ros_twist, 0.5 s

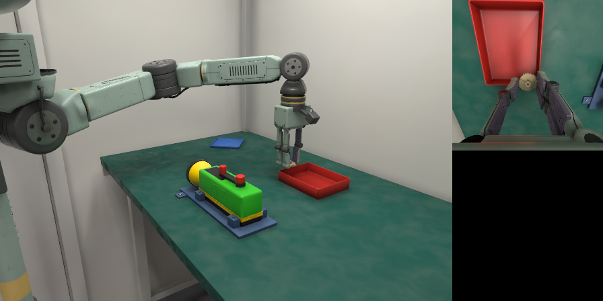R 745 -315 66, -1 0 -100, -95 30 1, 34. Base. Camera -29 -739 376, 73 61 -31, 64 -77 -2

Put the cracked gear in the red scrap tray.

twist: {linear: {x: 0.025, y: -0.091, z: -0.016}, angular: {x: 0.00, y: 0.00, z: 0.00}}
gripper: {position: 0.026}
cmd_vel: {linear: {x: 0.000, y: 0.000}, angular: {z: 0.000}}
